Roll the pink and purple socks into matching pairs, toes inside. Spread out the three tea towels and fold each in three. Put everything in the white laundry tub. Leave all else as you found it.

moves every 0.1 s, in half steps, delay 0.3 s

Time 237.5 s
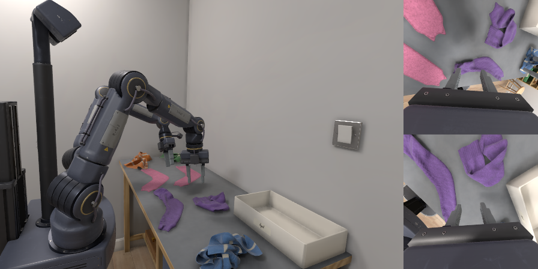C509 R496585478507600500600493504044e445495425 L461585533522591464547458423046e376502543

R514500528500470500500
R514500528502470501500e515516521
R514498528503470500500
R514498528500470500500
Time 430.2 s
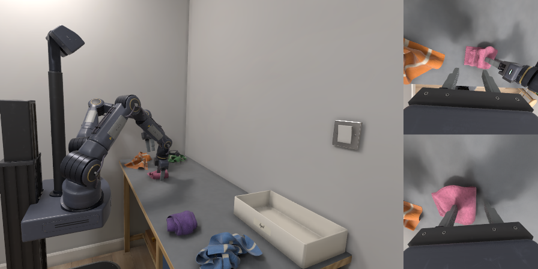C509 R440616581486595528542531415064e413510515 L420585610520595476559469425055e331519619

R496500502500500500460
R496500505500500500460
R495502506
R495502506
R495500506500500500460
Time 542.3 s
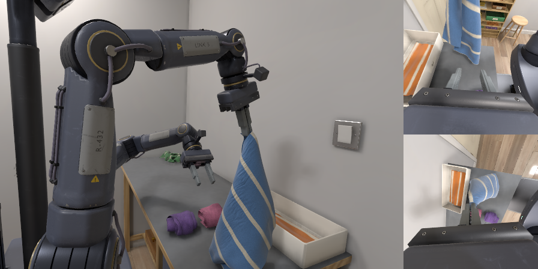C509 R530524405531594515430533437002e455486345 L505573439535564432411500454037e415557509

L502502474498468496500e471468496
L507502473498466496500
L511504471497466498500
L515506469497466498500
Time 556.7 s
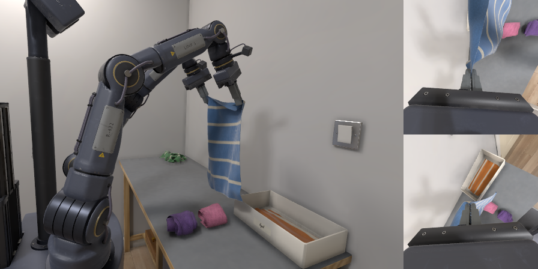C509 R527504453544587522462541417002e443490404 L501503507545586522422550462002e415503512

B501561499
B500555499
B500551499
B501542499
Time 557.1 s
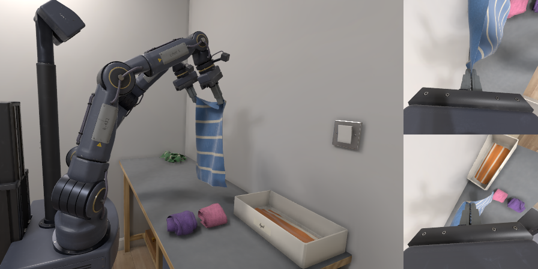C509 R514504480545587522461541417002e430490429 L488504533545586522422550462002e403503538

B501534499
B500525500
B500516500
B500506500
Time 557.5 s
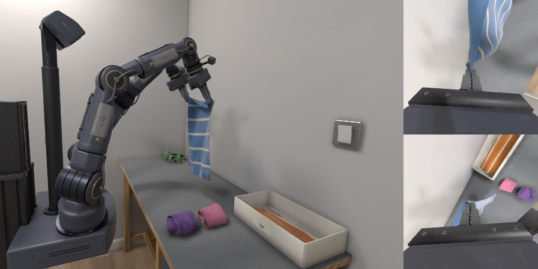C509 R505504500545587522461541417002e422490447 L479504553545586521422550463002e394503555

hold
hold
hold
hold
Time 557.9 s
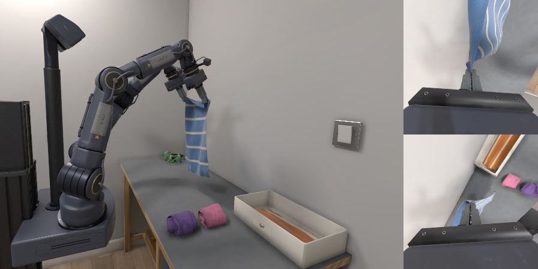C509 R503504503545587522461541417002e420490450 L477504557545586521422550463002e393503559

R498498499
hold
hold
hold
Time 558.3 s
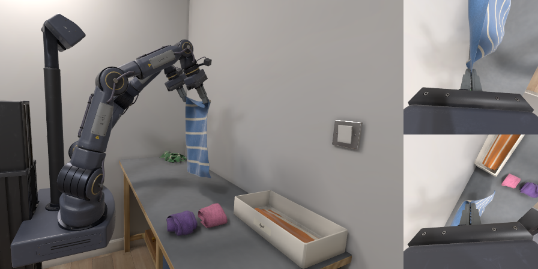C509 R503504503545587522461541417002e420490450 L477504556545587522422550463002e393503559

hold
hold
hold
hold
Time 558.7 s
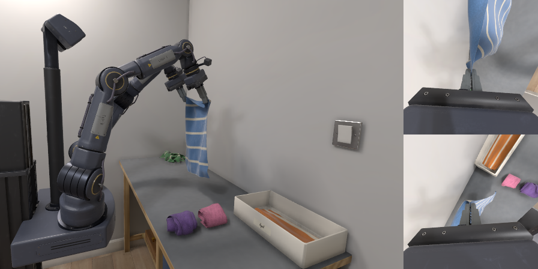C509 R503504503545587522461541417002e420490450 L477504556545586522422550463002e393503559

hold
hold
hold
hold
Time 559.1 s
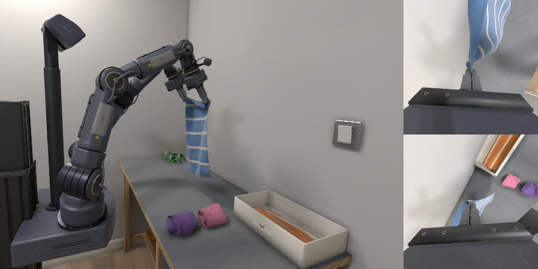C509 R503504503545587522461541417002e420490450 L477504556545586522422550463002e393503559

hold
hold
hold
hold
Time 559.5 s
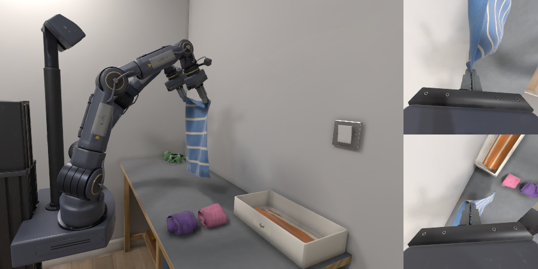C509 R503504503545587522461541417002e420490450 L477504556545586522422550463002e393503559

R504502501501500498500 L505502504501500498500
R514504505501498496500 L513504509502500497500
R525508513501496491500 L524508518503500492500
R536512519503496490500 L531512525504500491500
R542514520504496488500 L538514530505500489500
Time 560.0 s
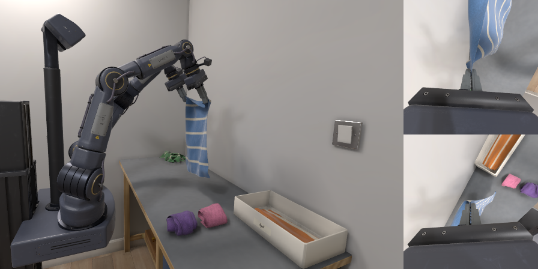C509 R504504503545586522461541418002e421490451 L478504557546586522422551463002e393503559

R545516520503496485500 L542516530507498487500
R545516520503494485500 L542518530507498487500
R545518520503494485500 L542518528507500487500
R548520522503496485500 L544518527507500487500
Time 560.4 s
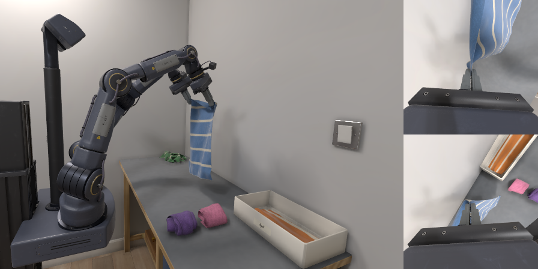C509 R513507507551582525467546417002e423491453 L486507563552582525426557464002e394505562

R545518523503496485500 L546518526507500487500e518520513
R550520524502496487500 L548520525505500489500e525524510
R551522525501496488500 L550522526505500489500e527522507
R553522526501496488500 L553522526505500489500e530524502
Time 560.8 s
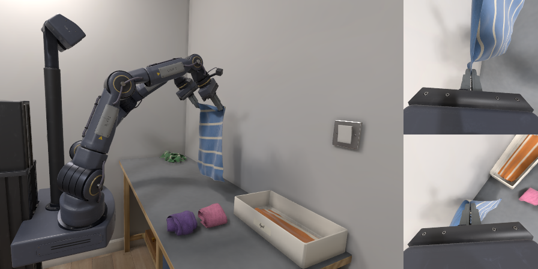C509 R523512512559576529475550417002e427493456 L496511569558576529432565467002e397509564

R556520525504496488500 L556522528505500489500e536526499
R556524525503496490500 L554522527505500489500
R550524524501496488500 L550522524505500489500
R542526520502496487500 L542524520504500491500
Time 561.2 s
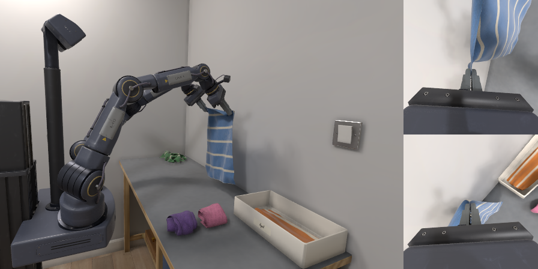C509 R535517518564570531482553417002e434498461 L508517575564570531437571469002e403514565

R533526516501496488500 L533526516504500491500
R517528507500496493500 L516530509
R502532501498496496500 L502534501
R483534493496496502500 L486534492498500503500
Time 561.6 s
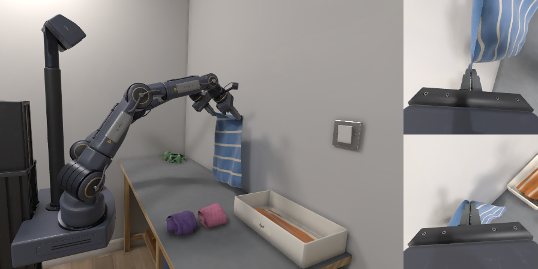C509 R546523524569564534489555417002e439502465 L519522581568565534442576471002e408518565

R472538484494494505500 L471536486496500509500
R461540479493494507500 L461540479495500511500e478500524
R455542477491494509500 L455542477495500511500e474500526
R453542476491494509500 L452542478495500511500
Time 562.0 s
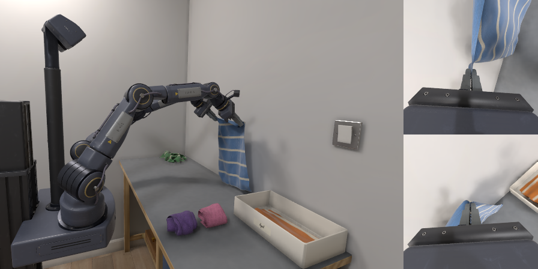C509 R545530524568565535492553416002e437500463 L518530580568565534442576471002e404518569

R453542476494496508500 L453542476495500511500
R455542477494496508500 L456542476495500511500
R459542478491494509500 L458542480495500511500
R461542479491492509500 L458542480495500511500
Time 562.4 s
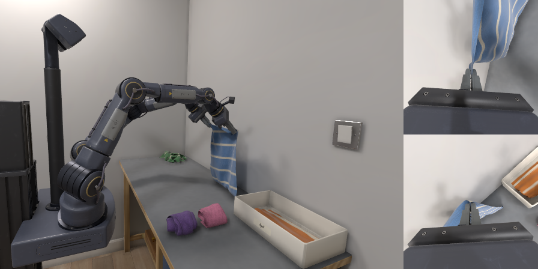C509 R536540519562570534493548412002e431495458 L509540576563572531436570468002e397517574

R460542481493492510500 L461542479495500511500
R461540479493494510500 L462540480495500511500e488504513
R461542479493494507500 L461542479495500511500e488506513
R461542479493494507500 L460542481495500511500
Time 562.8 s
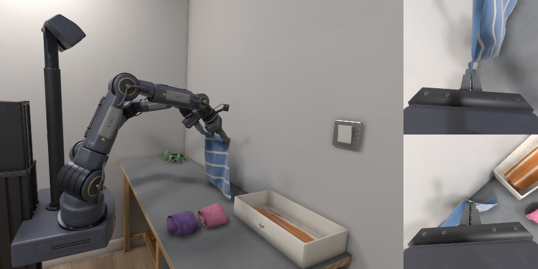C509 R527549515557576533495543410002e428493453 L500549572557577528431564466002e392516577

R461540479493494510500 L462540480495500511500
R461540479493492510500 L461540479493500513500
R461542479491492509500 L461540479493500513500
R461540479491494509500 L462540480495500511500
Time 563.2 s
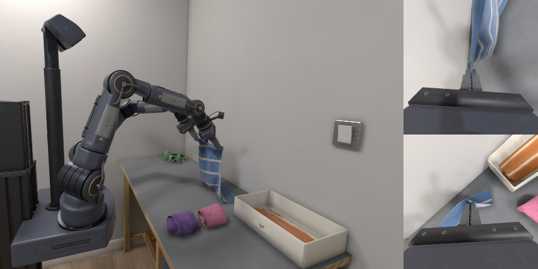C509 R519559510550581531496538407002e426491450 L492559567551582525426557463002e388516579

R461538479494494508500 L462540480495500511500
R462538480494492508500 L460540481495500511500e492508511
R460540481493492510500 L460540481495500511500
R460540481493494510500 L461540479495500511500
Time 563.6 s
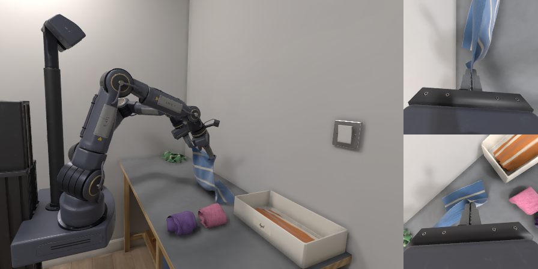C509 R511568506543586529499532405002e425490447 L484568563544587522422549461002e385516580

R461540479491494509500e496498502 L461538479495500511500
R461538479493492510500e497500500 L461538479495500511500
R460538481495490511500 L460538481496500509500
R461540479495490511500 L461540479496500509500
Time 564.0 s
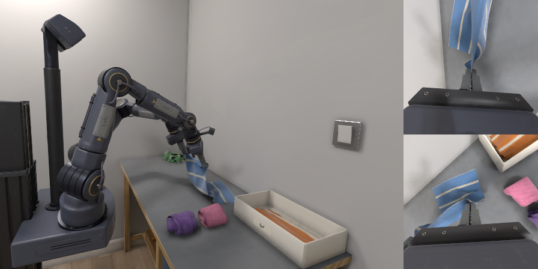C509 R502577502536590526502528404002e424490445 L475577559536591518418541459002e383517582

R461540479495490511500 L461540479496500509500
R462538480495490511500 L460540481496500509500
R461538479493490513500 L460538481495500506500
R461538479493490513500 L461538479495500506500e497510510
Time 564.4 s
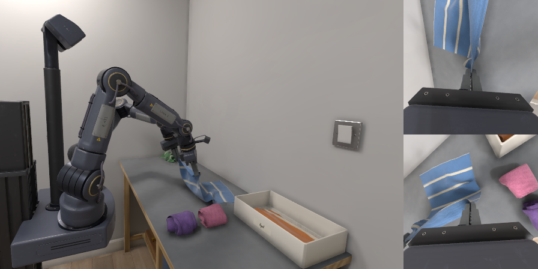C509 R494586498527593524507523403002e425490444 L467586555530594515416534458002e382517583

R460538481496490512500 L461538479496500509500
R461538479496490512500 L461538479496500509500
R459536478495490511500 L459536478496500509500
R459534478493490513500 L456534478496500509500
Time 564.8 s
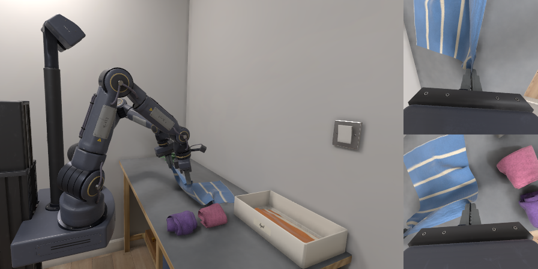C509 R485595494516596522512520403002e427490443 L458595551525596512414527457002e381518585

R456532478493490513500 L456532478496500509500
R456532478496490509500 L456530478495500506500e496510509
R455530477500490507500 L455530477495502506500
R453526476501490506500 L455526477497500508500
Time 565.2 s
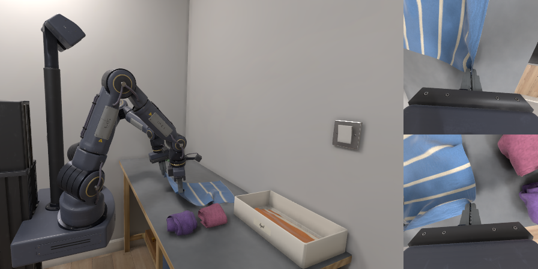C509 R477603489506598519518518403002e430491443 L449603546518598509412520456002e380519585

R454524474502488504500 L453524476497500508500
R453524476503488502500 L452524475497500508500
R452524475503490502500 L452524475497500508500
R455522477503490502500 L455522477497500508500
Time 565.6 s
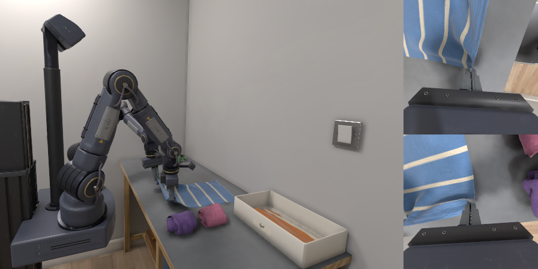C509 R467610485499598519524518405002e431491440 L440610542513599507411515456002e380520586

R459520478500490503500 L461520479495500506500e503510507
R469514485500492503500 L470514483496500505500e503510507
R480510490500494500500 L478510489
R490504493
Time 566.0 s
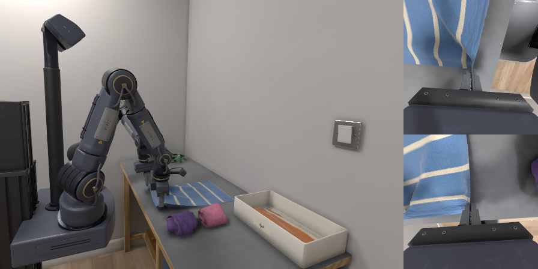C509 R457615480496598521531521407002e432491437 L430615537508600504411509456002e380520586

R495500496
L498500499
hold
hold
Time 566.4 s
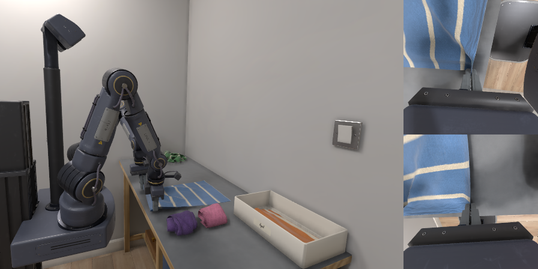C509 R454617478495598520534521408002e432491436 L427617535507600503411507456002e380521587

hold
R500500500
hold
R500500500
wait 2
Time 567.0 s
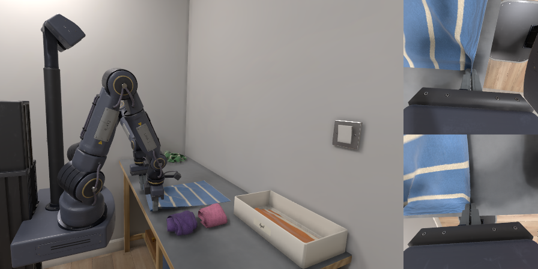C509 R454617478495598520534521408002e432491437 L427617535507600503411507455002e380521587

R500500497 L496500502
L495500504
R500502497 L495500506499500502500
R501502496499500502500 L495502506
R501502496 L494502505
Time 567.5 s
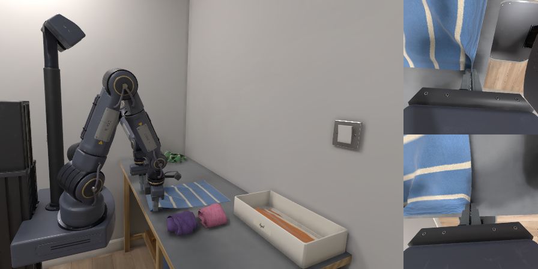C509 R454617478495598520534521408002e432491437 L426617535507600503411507455002e380521587

R501502496 L494502505
hold
hold
hold
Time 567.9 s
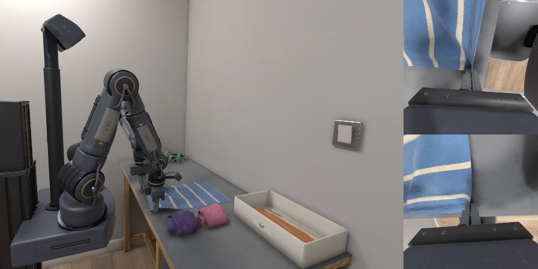C509 R454618478494598520534521408002e433492437 L426618536506600502411507455002e378521587

R503502485498498499540 L487500498502500501540
R508504476500498500540 L476500492502500501540
R507504473500500500540 L473500493502500501540
R509504474498502499540 L476502495502500501540
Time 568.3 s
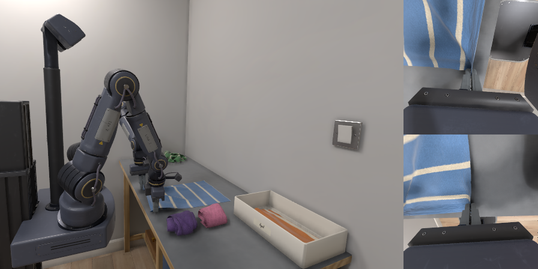C509 R454618477494598520535521409002e434492436 L425618536506600502411507456002e378521587

R507504480498500499539 L481500492500500500540
R506504482 L486500492500500500530
R505506484498500499500 L492500494
hold
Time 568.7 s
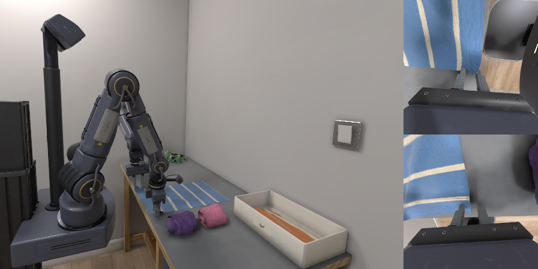C509 R456618473494598521534522409041e434492433 L420618535506600503411507456039e377519586

hold
hold
hold
hold
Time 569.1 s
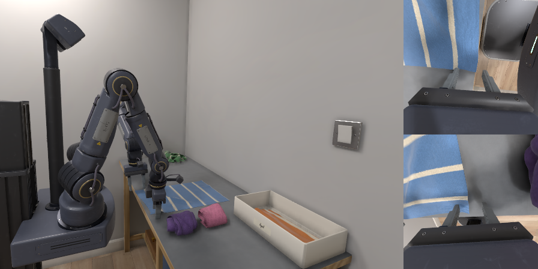C509 R456618472494598521534522409053e434492433 L419618534506600503411507456055e377519586

hold
hold
L502498497
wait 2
L500498497
hold
L500496497
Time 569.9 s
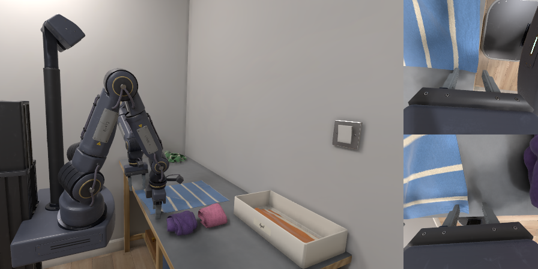C509 R456618472494598521534522409053e434492433 L419618534506600503411507456055e377519586

R503498490497496498500 L497488498
R502486487494492498500 L494478495499500502500e483492500
R501468491490486497500 L491468496498500503500e477490498
R504456495488480496500 L493462500499500504500
R506458499489472495500 L500462503499500504500
R508466503494466495500 L510470503498500503500
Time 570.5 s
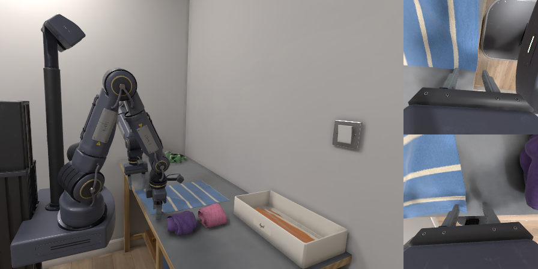C509 R457616470493598517538519409055e431491432 L419615533505600502411505456055e374517586

R513472509495464496500 L520474507
R518476513498464496500 L527476510499500502500
R518480516498464496500 L533480512
R522482518495464496500 L537482514499500502500
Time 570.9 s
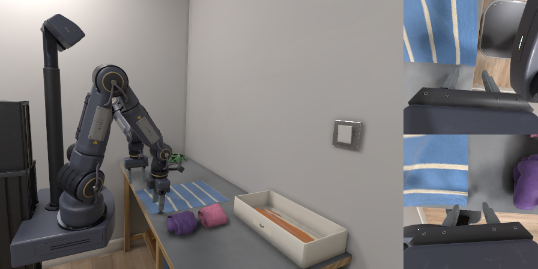C509 R458608471494599509558511419055e427489429 L420608534502600501410503456055e370514584

R522486518495466496500 L537486514
R523490516498466496500 L535490513500500503500
R521494515498464496500 L532494511e524518508
R519498514498464496500 L530496509e520518510
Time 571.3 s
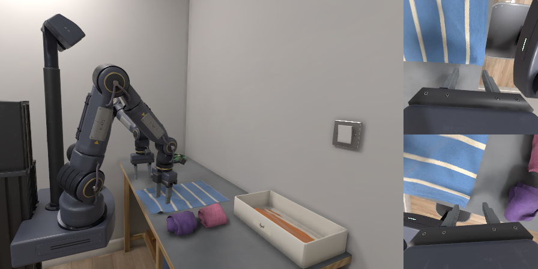C509 R463603475495600505578507437055e428490432 L428603537501600500410501455055e373516585

R518500513500464497500 L527498510
R518500513500464497500 L525500510
R518500513500466497500 L525502510
R518502513500466497500 L525500510
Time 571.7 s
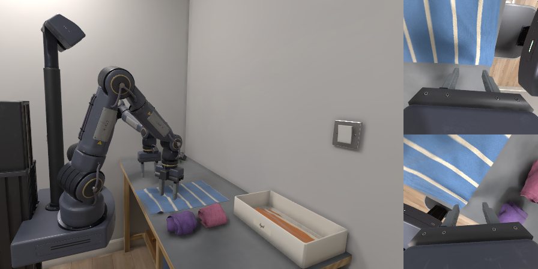C509 R468602478497600502592504460055e431491435 L435602540500600500410500455055e377519586

R518504513500464497500 L526500509
R516504512500464497500e513506517 L524502508
R516504512501464498500e511508515 L523504509
R516506512501466498500e516510512 L520504510
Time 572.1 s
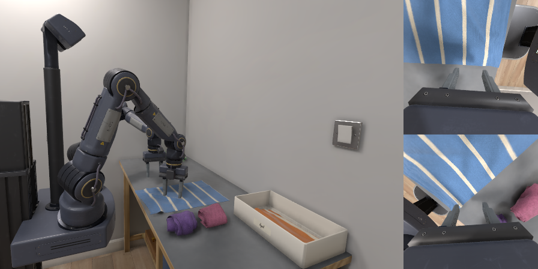C509 R472603481498600501599502487055e435492437 L441603543500600500411500455055e381521587

R517508510500468497500 L520506507
R516510509500470497500 L520506507
R513508507501478498500 L514504505
R508506503501486498500 L508502503
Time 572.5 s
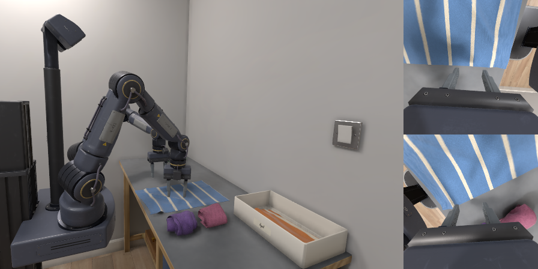C509 R476604484499600500599501514055e438494440 L446604545500600500411500455055e384524587

R502502501501492498500
L500500500
hold
hold
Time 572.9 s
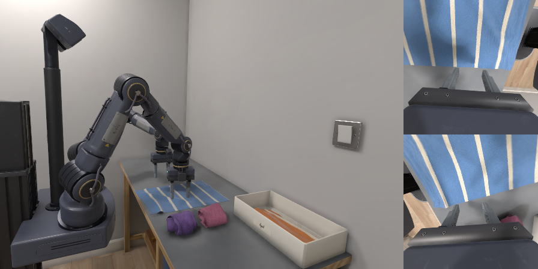C509 R479606485500600500596500528055e440495441 L449605546500600500410500455055e386525587

hold
hold
hold
L497498500
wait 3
